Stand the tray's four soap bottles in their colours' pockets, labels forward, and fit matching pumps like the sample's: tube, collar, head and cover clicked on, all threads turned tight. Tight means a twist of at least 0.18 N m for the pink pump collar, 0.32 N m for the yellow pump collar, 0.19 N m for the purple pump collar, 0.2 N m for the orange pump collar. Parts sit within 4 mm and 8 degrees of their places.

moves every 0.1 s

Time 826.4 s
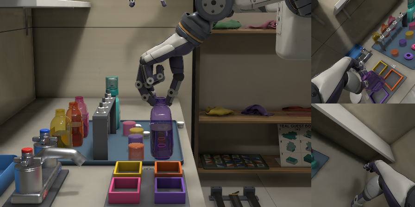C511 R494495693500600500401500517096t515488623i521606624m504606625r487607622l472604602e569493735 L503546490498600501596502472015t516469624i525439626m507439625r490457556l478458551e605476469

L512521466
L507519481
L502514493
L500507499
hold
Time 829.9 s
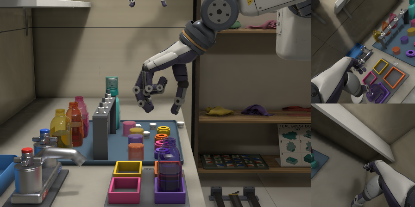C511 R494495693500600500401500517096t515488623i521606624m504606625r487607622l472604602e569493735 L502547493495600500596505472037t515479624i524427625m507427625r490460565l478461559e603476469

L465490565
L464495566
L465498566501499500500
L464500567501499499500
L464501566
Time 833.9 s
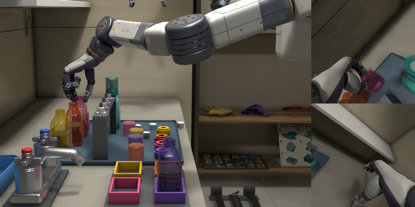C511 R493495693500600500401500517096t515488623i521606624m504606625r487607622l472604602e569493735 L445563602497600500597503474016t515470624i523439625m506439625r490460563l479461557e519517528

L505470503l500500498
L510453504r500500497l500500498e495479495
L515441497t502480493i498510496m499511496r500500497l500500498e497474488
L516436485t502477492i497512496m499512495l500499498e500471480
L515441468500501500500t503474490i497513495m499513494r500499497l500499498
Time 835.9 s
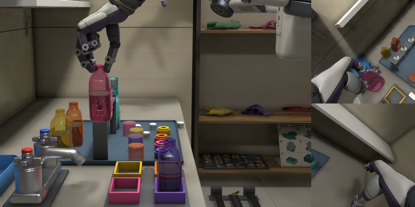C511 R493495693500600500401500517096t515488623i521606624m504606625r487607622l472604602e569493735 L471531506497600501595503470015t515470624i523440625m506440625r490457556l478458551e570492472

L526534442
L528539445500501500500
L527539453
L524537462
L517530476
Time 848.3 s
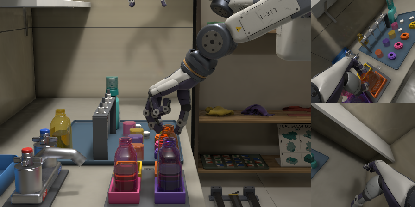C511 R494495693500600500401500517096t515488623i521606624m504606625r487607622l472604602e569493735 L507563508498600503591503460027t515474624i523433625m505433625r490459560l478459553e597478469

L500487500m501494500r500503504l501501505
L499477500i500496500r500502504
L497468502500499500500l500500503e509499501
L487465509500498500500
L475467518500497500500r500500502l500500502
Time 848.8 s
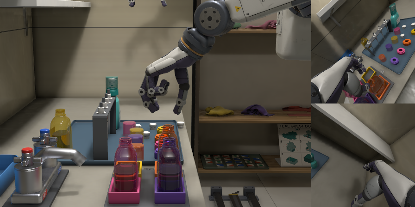C511 R494495693500600500401500517096t515488623i521606624m504606625r487607622l472604602e569493735 L504550510497600502592503461037t515479624i523428625m506427625r490461564l478461558e600477469

L461476527500496500500
L450483533500495500500r500499501
L445491537499493500500r500499501
L443497539499492500500
L443501540499492501500
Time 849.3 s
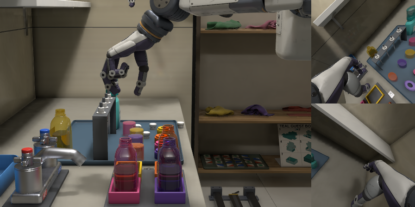C511 R493495693500600500401500517096t515488623i521606624m504606625r487607622l472604602e569493735 L481545526498600502596502471037t515479624i523428625m506427625r490460566l478461559e576490470

L443504539500492501500e433531525
L444506539500492501500
L444508539499492500500
L445511539499493500500
L445513538499493500500
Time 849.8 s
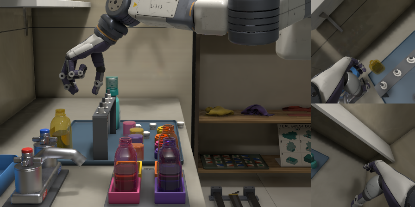C511 R493495693500600500401500517096t515488623i521606624m504606625r487607622l472604602e569493735 L454548545498600501598502483037t515479624i523428625m506427625r490460566l478461559e546504485

L450515534500495501500
L459517529500497501500
L472518519500498501500
L485518509
L495514502
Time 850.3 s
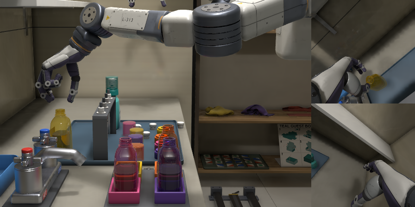C511 R493495693500600500401500517096t515488623i521606624m504606625r487607622l472604602e569493735 L439556556498600501599502487037t515479624i523428625m506427625r490460566l478461559e531510501

L499508500
hold
hold
hold
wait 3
L500507500e499498500
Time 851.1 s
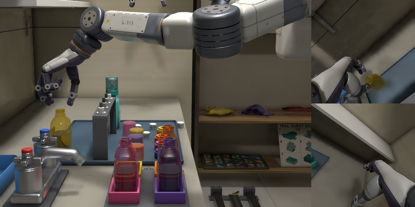C511 R494495693500600500401500517096t515488623i521606624m504606625r487607622l472604602e569493735 L439557555497600501599503487037t515479624i523428625m506427625r490460566l478461559e531511501

L500513499t500496500i500504500m500505500
L500518499
L500517499i500504500m500505500
L500512501t500497500i500504500m500505500
L499505500499500500500i500504500m500505500
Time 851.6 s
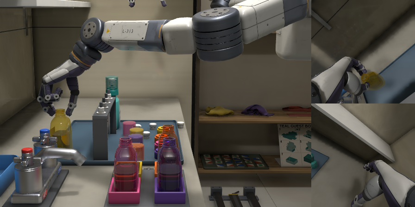C511 R493495693500600500401500517096t515488623i521606624m504606625r487607622l472604602e569493735 L439564555497600501599503487026t515474624i523433625m506434625r490460566l478461559e531512502

Lt500497500i500504500m500505500
L500500500t500497500i500504500m500505500
Lt500497500i500504500m500505500
Lt500501500i500504500m499500500
Lt500499500i501500500m500501500
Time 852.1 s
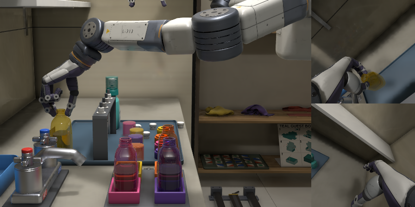C511 R493495693500600500401500517096t515488623i521606624m504606625r487607622l472604602e569493735 L439564555497600500599503487020t515473624i524438625m506439626r490460566l478461559e531512502

Lt501488497i499504498m500505497r500500498l501500499
Lt502479494i498508497m500510496r500500497l501500497
L500495499500502500500t501486496i499506498m500507497
L500487498500505500500t501485496i499507498m499508497r500500497l500500497
L500473493500515500500t502482494i499509497m499509496r500500497
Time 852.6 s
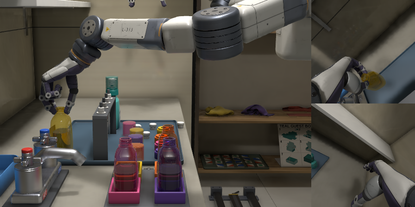C511 R493495693500600500401500517096t515488623i521606624m504606625r487607622l472604602e569493735 L439561555498600500599502483016t515470624i524438625m506440625r490460562l479460556e531512501

L502460484500528500500t502480493i498510496m499510495r500500497l500500498
L504453475501539500500t502478492i498511496r500500497l501499498
L508457472501544500500t502476491i498513496m500511495l501499498
L511463472501546500500t502476491i498514495r500499497l500499498
L516468471500549500500t502476491l500500498
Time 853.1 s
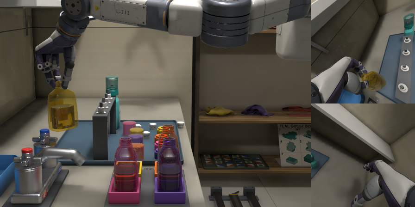C511 R494495693500600500401500517096t515488623i521606624m504606625r487607622l472604602e569493735 L442543543498600502569502428015t515469624i524438625m506441625r491459558l479459553e534505496

L521472469500553500500l500499498
L528478468500557500500r499499499
L533484468500560499500
L537491469500561499500
L539496471500561499500r500498499e483486519
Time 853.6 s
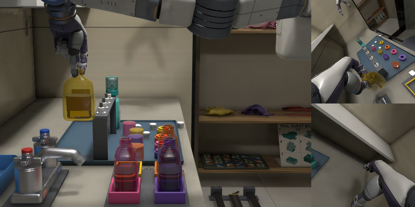C511 R493495693500600500401500517096t515488623i521606624m504606625r487607622l472604602e569493735 L456534528499600503483503401015t515469624i524438625m506441625r490458557l479458551e528500502

L535501475499553499500e489486512
L528503481499542499500e495480504
L523504485499533499500e498474498
Re500499500 L521505486499529499500e502472495
Re499499500 L523508484499531499500e504472494
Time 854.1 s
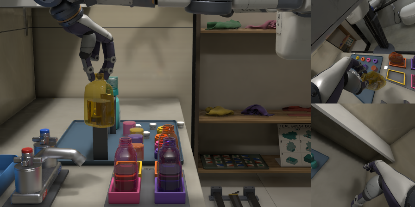C511 R493495693500600500401500517096t515488623i521606624m504606625r487607622l472604602e569493735 L468536520501600502428502431015t515469624i524438625m506441625r490457556l479458551e527491503

L528514480499537499500e507475492
L534520476499544499500e511480487
L535528476500545499500e516490483
L532534477500542499500
L522534484500531500500
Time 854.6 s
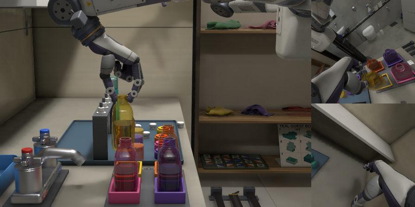C511 R494495693500600500401500517096t515488623i521606624m504606625r487607622l472604602e569493735 L483548509503600501401503490015t515469624i524438625m506441625r490457556l479458551e532483496

L511528491500518500500
L503516498500507500500
hold
L499500501
hold
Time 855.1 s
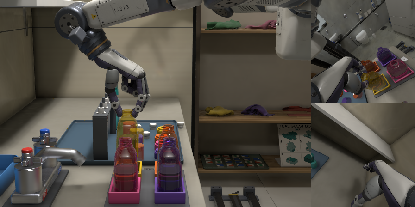C511 R493495693500600500401500517096t515488623i521606624m504606625r487607622l472604602e569493735 L485554508503600501400503501015t515469624i524438625m506441625r490457556l479458551e533486495

hold
hold
L500504501500500499500
L500510502501500498500
L500516502
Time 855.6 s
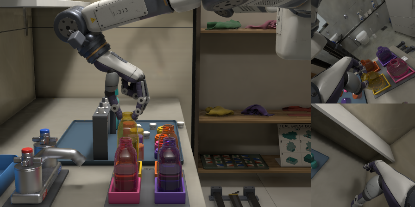C511 R494495693500600500401500517096t515488623i521606624m504606625r487607622l472604602e569493735 L485556509504600501400504501015t515469624i524438625m506441625r490457556l479458551e532487496

L500519501501500499500
L500518500
L500514500
L500507500
L500502500
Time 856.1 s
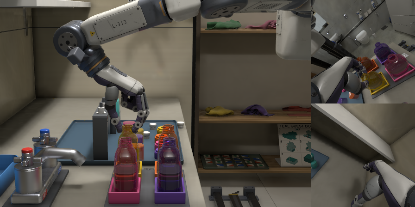C511 R493495693500600500401500517096t515488623i521606624m504606625r487607622l472604602e569493735 L485563509505600502400505501015t515469624i524438625m506441625r490457556l479458551e531490497

hold
hold
L500501500t501487496i499507498m500505498
Lt500501500i500501500m500501500
Lt500502500i500498500m500498500
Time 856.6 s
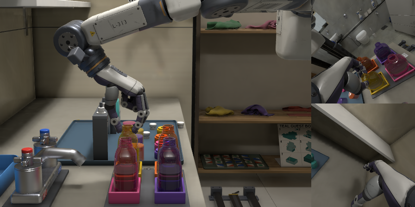C511 R494495693500600500401500517096t515488623i521606624m504606625r487607622l472604602e569493735 L485563509505600502400505501018t515471624i524437625m506440625r490457556l479458551e531490497

Lt500503500i500496500m500496500
Lt500503500i500496500m500496500
Lm500497500
Lt500501500m500496500r500502502l500501501
Lm500496500r500501504l500501503
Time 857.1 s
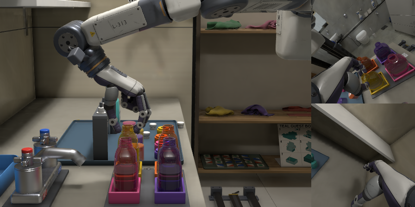C511 R494495693500600500401500517096t515488623i521606624m504606625r487607622l472604602e569493735 L485563509505600502400505501025t515474624i524433625m506435625r490458557l478459552e531490497

L500495500t500505500i499494500m500492500r500503504l501503504
Re500499500 L499486500r500501506l500501505e501491499
L497473502500493500500t500500501i499500500m500500501r500500504e503487498
L495463507500482500500i500503500r500500504l500500503e502486498
L492461515500466500500m500503500e503490497
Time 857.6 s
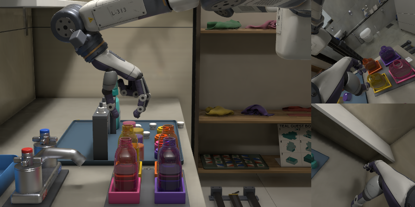C511 R494495693500600500401500517096t515488623i521606624m504606625r487607622l472604602e569493735 L484553510504600502401505487030t515476625i523431625m506431626r490460564l478461558e532487497

L488464526500452500500r500500502l500500502e505492495
L485472533500443500500l500500501e510495490
L483478538500438500500e516494484
L483487539500436499500e524498478
L483493540501435499500e528498475
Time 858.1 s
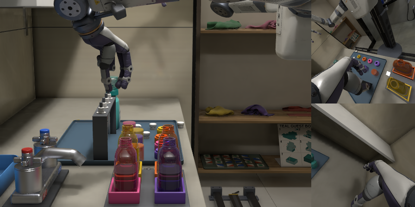C511 R493495693500600500401500517096t515488623i521606624m504606625r487607622l472604602e569493735 L476542526502600504453504412029t515475625i524432625m506432625r490459566l478461559e537484491

L483500541501435500500e531499474
L482506542501435501500e529499477
L483513542501439501500e523500483
L484519540501446501500e512496492
L487522534501458501500
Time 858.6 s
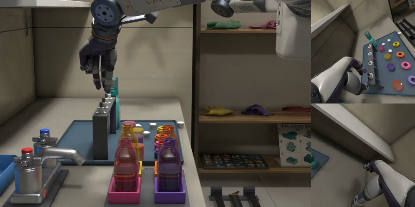C511 R494495693500600500401500517096t515488623i521606624m504606625r487607622l472604602e569493735 L468546545499600504545504411029t515475625i524432625m506432625r490459566l478461559e547483483

L491522522501473502500
L495519511501486502500
L499512503500495501500
hold
hold
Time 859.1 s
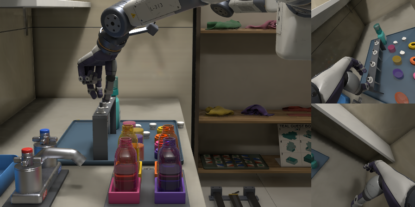C511 R494495693500600500401500517096t515488623i521606624m504606625r487607622l472604602e569493735 L467552549497600504561505421029t515475625i524432625m506432625r490459566l478461559e546482484

hold
hold
hold
L499508500
L498516500t500494499i500504500m500505500
L498522501
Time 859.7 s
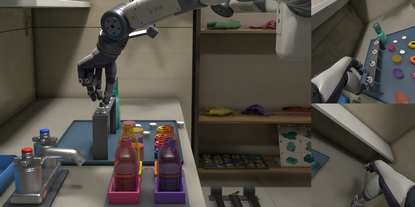C511 R494495693500600500401500517096t515488623i521606624m504606625r487607622l472604602e569493735 L466554549497600504561505421028t515475625i524432625m506432625r490459566l478461559e545483484

L499521501t500495500i500505500m500505500
L499514501t500497500i500505500m500505500
Lt500497500i500505500m500505500
Lt500496500i500505500m500505500
Lt500496500i500505500m500505500
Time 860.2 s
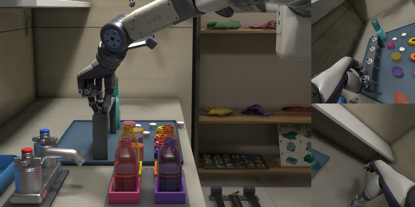C511 R494495693500600500401500517096t515488623i521606624m504606625r487607622l472604602e569493735 L466560550497600504561505421013t515468624i524440625m506441625r490459566l478461559e544485485

Lt500501500i500505500m500500499
L500501500i500505500
Lt500496499i500501499m500502499
Lt500490497i499503498m500505499r500500499l501500499
Lt501485496i499505498m500507498r500500497l501500497
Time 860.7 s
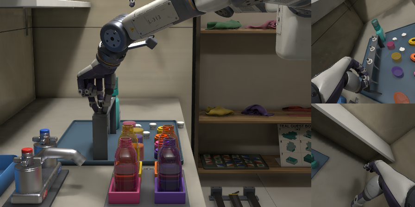C511 R494495693500600500401500517096t515488623i521606624m504606625r487607622l472604602e569493735 L466560550497600504561505421009t515467624i524443625m506443625r490459565l478461559e544485485

L500495500
L500486500t501491497m500504498r500500497l501500497
L500470500t501491498m499505498r500500497e507488496
L500453500i498505498l500499498e508483496
L500438500r500500497l500500498e509481496
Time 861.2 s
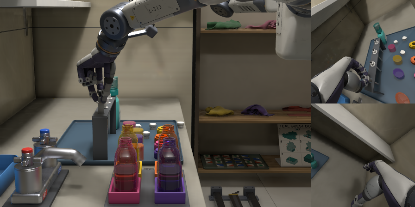C511 R493495693500600500401500517096t515488623i521606624m504606625r487607622l472604602e569493735 L466554550497600504561505421007t515466624i524444625m506444625r490460561l479461555e546481484

L500431500e510482496
L503433496r500499497l500499498e510484496
L507440489e514488493
L515454476e522497487
L523465461r499499499l500499499e532506481
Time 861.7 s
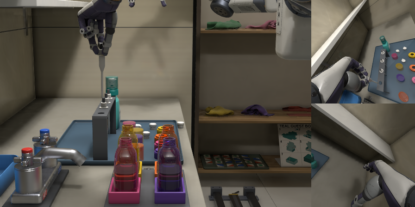C511 R493495693500600500401500517096t515488623i521606624m504606625r487607622l472604602e569493735 L468524547497600504561505421007t515466624i524444625m506444625r491459557l479459552e552475481

L530478448
L534488441t502488496i499506498m500505498r499499499l500499499
L536498438t502487495i499507497m500506497r500499499
L537503437t502486495
L538507437t502487496
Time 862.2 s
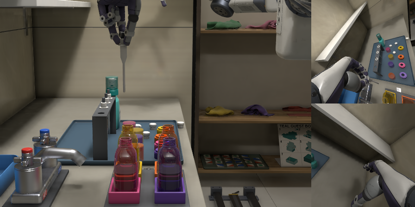C511 R493495693500600500401500517096t515488623i521606624m504606625r487607622l472604602e569493735 L484516519496600504561506421006t515465624i524444625m506444625r490457556l478458551e573486471

L537508437
L537510437e538532496
L537511437e535529498
L534513443e529525500
L529515452e523518501
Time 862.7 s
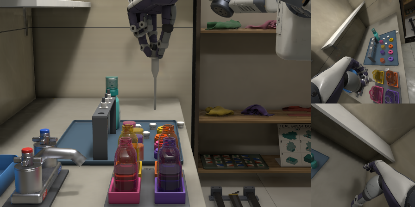C511 R494495693500600500401500517096t515488623i521606624m504606625r487607622l472604602e569493735 L500520493496600504561506421007t516465624i524444625m506444624r490457556l478458551e591500468

L519515467
L510517481t501489497m500505498
L503514493t501491497i498505498m500504498
L500508498
hold
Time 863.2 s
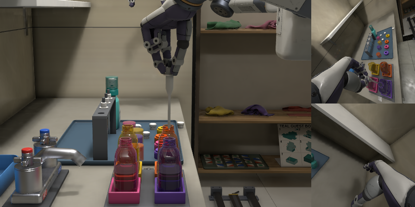C511 R493495693500600500401500517096t515488623i521606624m504606625r487607622l472604602e569493735 L506527481497600504560505421007t516466624i523443625m506444624r490457556l478458551e596504469

hold
hold
hold
L500506502498500500500
L501514502497500500500
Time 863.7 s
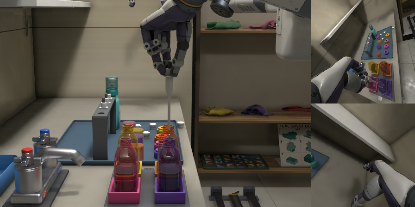C511 R493495693500600500401500517096t515488623i521606624m504606625r487607622l472604602e569493735 L506528481497600502561504420007t516466624i523443625m506444624r490457556l478458551e596504469

L501526502
L501535501e508508502
L500540500
L500540500
L500533499
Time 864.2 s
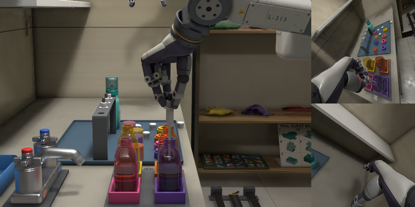C511 R493495693500600500401500517096t515488623i521606624m504606625r487607622l472604602e569493735 L507545481497600501561503420007t516466624i523443625m506444624r490457556l478458551e599506469

L500525500
L500519500
L500517500
L500518500
L499517500t500491497e500504501
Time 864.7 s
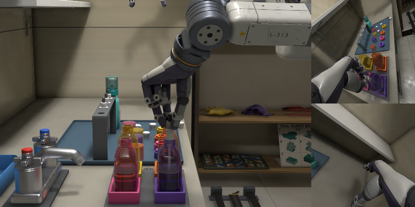C511 R494495693500600500401500517096t515488623i521606624m504606625r487607622l472604602e569493735 L507554481497600501561503420007t516466624i523443625m506444624r490457556l478458551e600506469

L500516500
L500513500
L500509500
hold
L500501500
Lt500489497m500504498
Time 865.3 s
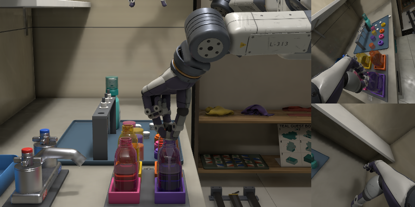C511 R494495693500600500401500517096t515488623i521606624m504606625r487607622l472604602e569493735 L507558481497600501561503420007t515466624i523444625m506445624r490457556l478458551e600507470

Lt501488497i499506498m500505498
Lt500494498i500503499m500503499
Lt500501500i499500500m499500500
Lt500502500i500498500m500498500
Lt500504500i500496500m500496500
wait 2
Lt500499500m500498501
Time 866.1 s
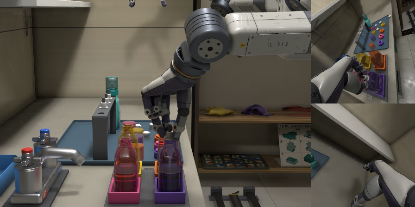C511 R494495693500600500401500517096t515488623i521606624m504606625r487607622l472604602e569493735 L507559481497600501561503420015t515470624i523440625m506442624r490457556l478458551e600507470

Lt500499500m500497501
L500496500t500504500i500493500m500489501r500501504l500500502
L500488500m500487501l501502505
L500476501i500494500m500491501r500503504l500501503
L499465503500499500500m500499500r500501505l500502505
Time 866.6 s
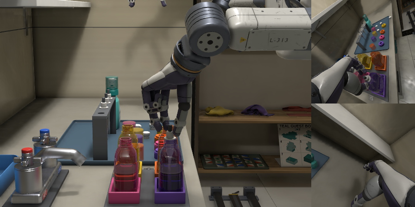C511 R493495693500600500401500517096t515488623i521606624m504606625r487607622l472604602e569493735 L507555481497600501561503421028t515474624i523433625m506430625r490459560l478460555e600507470

L495462512500498500500m500502500r500501505
L489465524500497500500r500499503l501501503e493497499
L482473538500494500500r500500502l501500502
L476481550501492500500
L472489558501490500500r500500501
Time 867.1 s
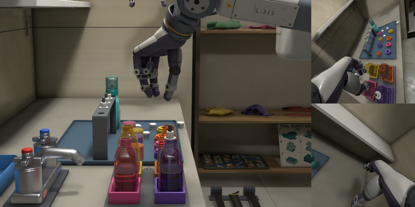C511 R494495693500600500401500517096t515488623i521606624m504606625r487607622l472604602e569493735 L502541491496600501565503424028t515474624i524432625m506431625r490460565l479461559e596504469

L470496562501488500500
L470501562501487500500
L470504562501487500500
L470506562501487501500
L470508562501486501500
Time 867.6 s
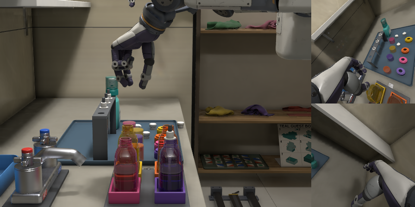C511 R494495693500600500401500517096t515488623i521606624m504606625r487607622l472604602e569493735 L487540523497600501580503440028t515474624i524432625m506432625r490460566l479461559e579491469

L470509562501486501500
L471510562501487501500
L471511561501489501500
L471512561501490501500
L473513555501491501500
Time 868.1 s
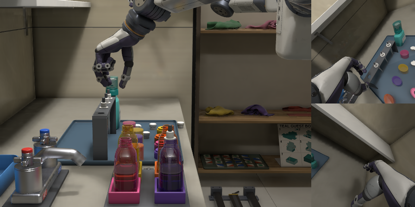C511 R494495693500600500401500517096t515488623i521606624m504606625r487607622l472604602e569493735 L475544549496600502589504455028t515474624i524432625m506432625r490460566l479461559e552480480

L478514546e455490534
L485515530500496500500e468497527
L491516516e482501515
L497513505e493505505
L499507500501500501500e499503500
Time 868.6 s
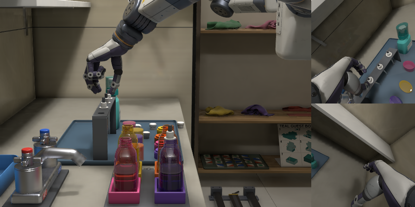C511 R493495693500600500401500517096t515488623i521606624m504606625r487607622l472604602e569493735 L467552566496600501592504462028t515474624i524432625m506432625r490460566l479461559e537478492

L500502499
hold
hold
hold
hold
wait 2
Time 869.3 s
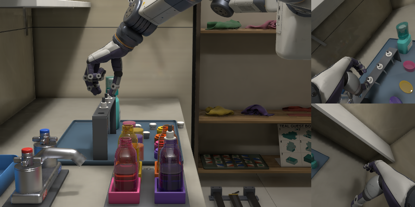C511 R494495693500600500401500517096t515488623i521606624m504606625r487607622l472604602e569493735 L467552566495600502592505462028t515474624i524432625m506432625r490460566l479461559e538479491

L500507500
L499515500t500496500i500504500m500504500
L499521500
L499520500t500496500i500504500m500504500
L499513500t500497500i500504500m500504500
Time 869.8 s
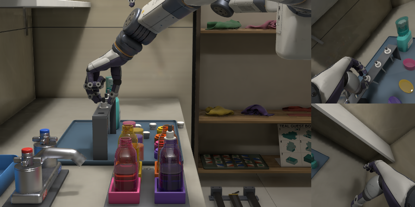C511 R494495693500600500401500517096t515488623i521606624m504606625r487607622l472604602e569493735 L466558566495600502592505462021t515471624i524435625m506435625r490460566l479461559e536482492

L500506500t500497500i500504500m500504500
Lt500497500i500504500m500504500
Lt500497500i500504500m500504500
Lt500497500i500504500m500504500
Lt500496500i500504500m500504500
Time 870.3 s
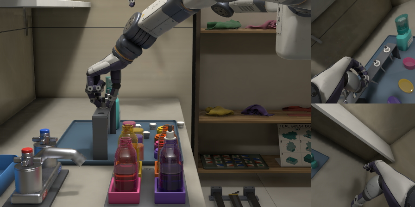C511 R494495693500600500401500517096t515488623i521606624m504606625r487607622l472604602e569493735 L466560566495600502592505462010t515467624i524442625m506442625r490460566l479461559e536482492

Lt500501500i500499500m500504500
Lt500497499i500501499m500501499
Lt500491497i499504498m500502498r500500498l500500498
L500496500i499504499r500500497
L500487500i499504499m500503499r500500497l501500497
